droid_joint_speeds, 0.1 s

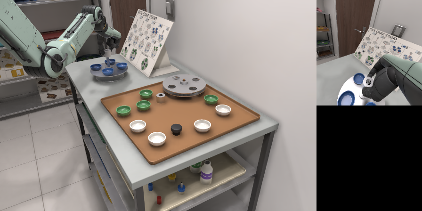R joints -27 25 85 1 -67 29, 679 356 146, 0 35 -94, 100 8 3, 17, tips 19 31 149, 20 80 150, 8 54 75, -13 52 68. Torso joints 760. Base. Camera -34 -709 562, 61 61 -51, 69 -72 -3

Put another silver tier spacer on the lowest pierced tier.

[0.00, -0.07, -0.27, 0.00, 0.35, 0.00, 0.98, 0.000, 0.000, 0.000, 0.000, 0.000, 0.000, 0.000, 0.000, 0.000, 0.000, 0.000, 0.000, 0.001, 0.000, 0.000, 0.00]
